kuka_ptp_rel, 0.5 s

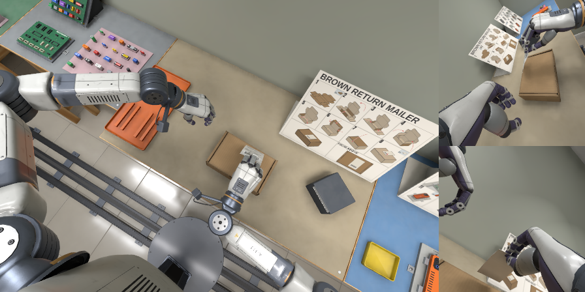R joints 41 22 -92 109 -53 -83 95, 509 29 985, 81 11 -57, 57 6 82, 0, tips 14 42 122, 23 50 124, 6 51 124, -10 43 56, -22 42 51. L joints 67 67 -81 110 82 -45 -9, 508 240 984, 0 0 -100, -65 76 0, 30, tips 15 -24 124, 21 -69 125, 4 -70 126, -12 -71 122, -28 -73 109. Torso joints 789. Base. Camera 303 17 1645, 26 17 -95, 60 -80 2

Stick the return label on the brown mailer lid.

R: PTP_REL {A1 -1.79, A2 -0.39, A3 -0.73, A4 -3.28, A5 -2.34, A6 0.97, A7 2.80}
R: SET_index({index_x -0.3, index_y 0.4, index_z -0.1})
L: GRIP(30.7)
